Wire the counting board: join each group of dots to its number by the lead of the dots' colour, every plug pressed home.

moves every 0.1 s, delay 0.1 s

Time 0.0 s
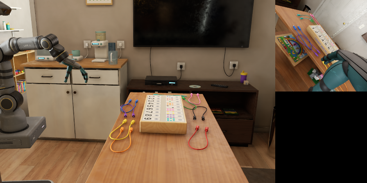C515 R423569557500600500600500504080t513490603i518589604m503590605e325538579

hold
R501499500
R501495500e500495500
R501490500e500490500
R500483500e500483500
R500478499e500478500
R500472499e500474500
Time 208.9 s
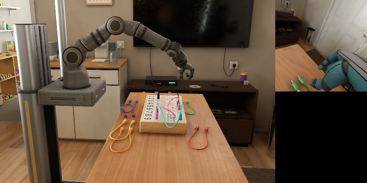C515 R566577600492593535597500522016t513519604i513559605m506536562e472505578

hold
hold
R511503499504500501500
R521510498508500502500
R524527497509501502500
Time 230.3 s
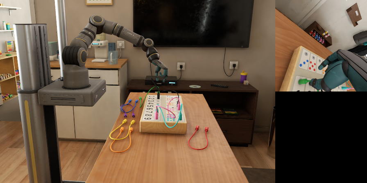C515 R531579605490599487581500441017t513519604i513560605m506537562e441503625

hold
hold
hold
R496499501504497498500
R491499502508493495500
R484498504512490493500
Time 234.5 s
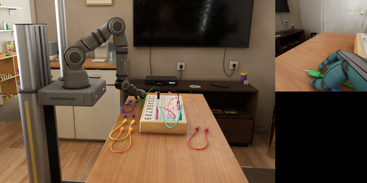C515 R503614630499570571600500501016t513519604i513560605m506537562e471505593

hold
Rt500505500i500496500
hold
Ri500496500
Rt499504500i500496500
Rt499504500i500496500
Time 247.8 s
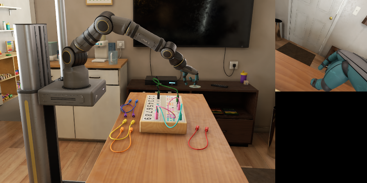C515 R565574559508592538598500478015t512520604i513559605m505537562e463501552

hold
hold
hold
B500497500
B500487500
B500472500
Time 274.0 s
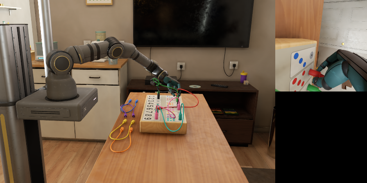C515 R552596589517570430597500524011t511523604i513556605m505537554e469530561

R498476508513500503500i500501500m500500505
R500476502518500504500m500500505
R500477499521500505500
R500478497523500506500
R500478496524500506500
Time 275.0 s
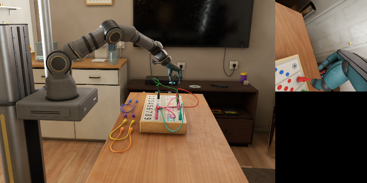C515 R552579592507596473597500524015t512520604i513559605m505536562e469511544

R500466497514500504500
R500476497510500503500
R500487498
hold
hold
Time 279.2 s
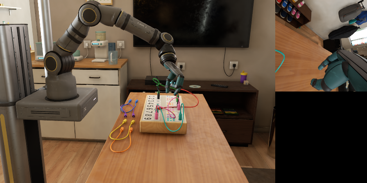C515 R531565488471593477563500422015t512520604i513559605m505536562e453492514

B500519500
B500530500
B500539500
B500548501
B500556501
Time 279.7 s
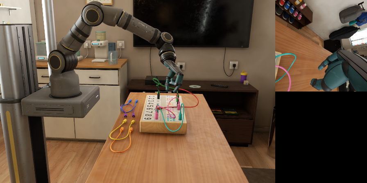C515 R533565501471593477563500422015t512520604i513559605m505536562e455492525

B500563501
B500569500
B501573500
B501575500
B500575501
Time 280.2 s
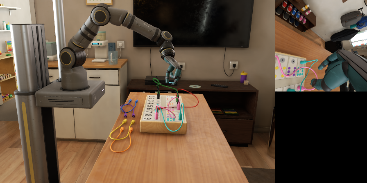C515 R537565534471593477563500423015t512520604i513559605m505536562e458492556

B500574501
B500571501
B500567500
B500562500
B500556500
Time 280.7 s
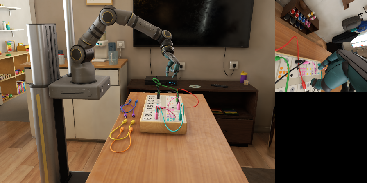C515 R540565570471593476563500423015t512520604i513559605m505536562e462492593

B500547501
B500538501
B501528500
B501518500
hold
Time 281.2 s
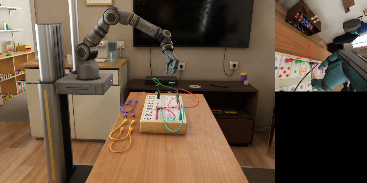C515 R543565591471593476564500423015t512520604i513559605m505536562e465492616

hold
hold
hold
hold
hold
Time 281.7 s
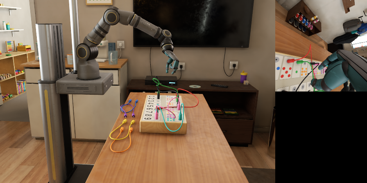C515 R543565591471593477564500423015t512520604i513559605m505536562e465492617

hold
R498499486499504501500
R495498472499509501500
R492498455498514502500
R490497445498517503500
R489497438498519504500
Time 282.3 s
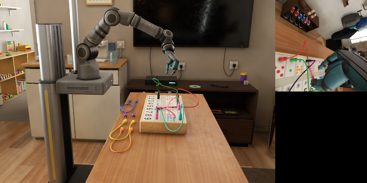C515 R541565583468592478556500417015t512520604i513559605m505536562e465493615

R489498435498519504500
R489505435498519504500
R489515438498519504500
R491530447498516503500
R492542457498513503500
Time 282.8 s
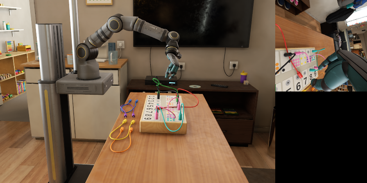C515 R537567558458590486532501405015t512520604i513559605m505536562e471502608

R492548468499509502500e514535482
R492548477499507501500
R490544483
R489538489499503500500
R488531493
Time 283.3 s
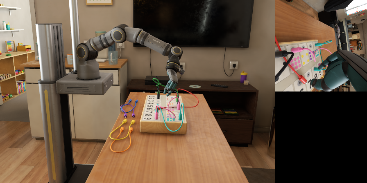C515 R533585546454588490521500402015t512520604i513559605m505536562e477515601

R489524496
R492516498
hold
hold
hold
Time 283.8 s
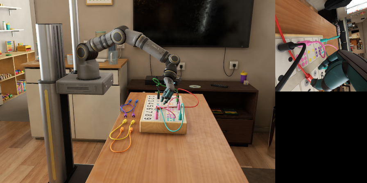C515 R530593545454588490520500402015t512520604i513559605m505536562e477517600

hold
R497505499
R493512499
R490516498
R490517498
R492514498
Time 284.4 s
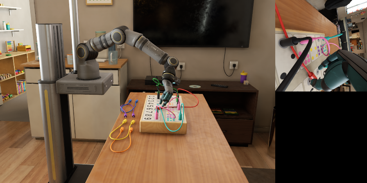C515 R528596545454588490520500402015t512520604i513559605m505536562e477517600

R494512499
R496507499
R497504500
R499501500
hold
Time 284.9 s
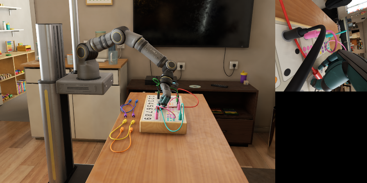C515 R526600544454588490520500402015t512520604i513559605m505536562e477517599

hold
Rt501504500i500496500
hold
Ri500496500
Rt500503500i500496500
Ri500496500
Rt500503500i500496500
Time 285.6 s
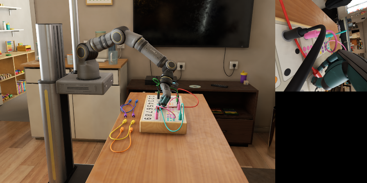C515 R526600544454588490520500402009t513524604i513555605m505536562e477517599

Ri500495500
Rt500503500i501495500
Ri501495500
Rt500503501i500498500
Rt500505499i501492498m500500499
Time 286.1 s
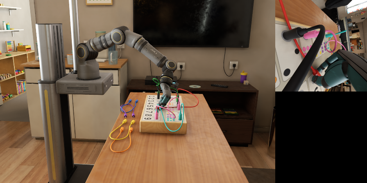C515 R526600544454588490520499402004t513527604i513551606m505536563e477517599

Rt501512496i502485494m500500497
Rt501514494i503483493
Rt501508497i502490496m500500497
Rt501506498i501493498m500500497
hold
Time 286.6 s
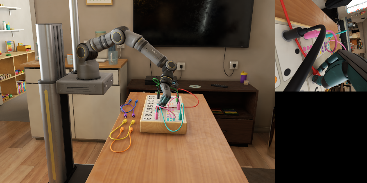C515 R526600544454588490520500402002t513528604i513549605m506537559e477517599

Rm500500497
hold
hold
Ri501493497m500500498
R500499500
R500497500
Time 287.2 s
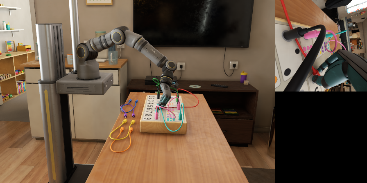C515 R526600544454588490520500402003t513527604i513549605m506537555e477517599

R500492500m500501498
R500486500
R500485500
hold
hold
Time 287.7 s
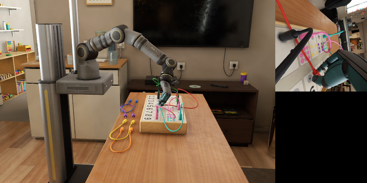C515 R526596544454588490520500402003t513527604i513549605m506538553e476516599

hold
hold
R499486504501500499500t501511496i502489496
R499473508501500497500t501513496i502488496e488479502
R501465510502499491500i502487495
R503467508503499485500t501514495i503485494
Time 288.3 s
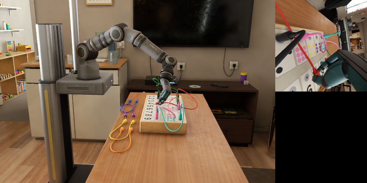C515 R526593545455589491520500402002t513528604i513549605m506538553e475512600

R505474504504500480500t501517493i503482492
R506480502505500477500t502520492i504479491
R506484501505500476500t502518493i500480491
R507485501505499476500t504511496i497487494m500500499
R507486501505499476500
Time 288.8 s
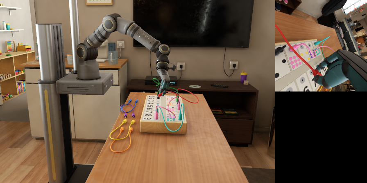C515 R528583547479598495521500402001t511529603i515549605m506538553e465500601

R506487501506500476500i501487495
R505489501506500475500t503513496
R504491502506500475500
R502494503505499475500
R501496505505499476500
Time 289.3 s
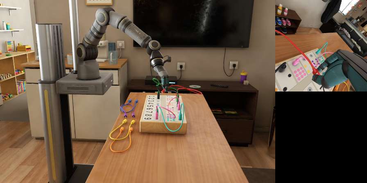C515 R532578548512599503521500402002t514529604i514549605m506538552e457493602

R501498505505499476500e491489510
R500500506505499477500e497492513
R498504506505500481500e494495503
R498505507505499484500
R498506506505499487500
